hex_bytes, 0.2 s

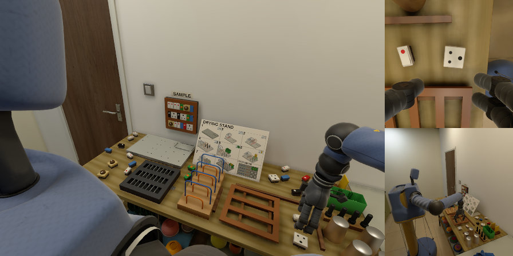R 432 607 469, -7 100 2, -46 -1 -89, 69, tips 0 -47 177, 15 45 178, -15 45 178. Base. Camera 738, 1 45 89, 100 -2 0

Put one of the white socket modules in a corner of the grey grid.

8B88548558158608408B8800800800800800800800800800800800800
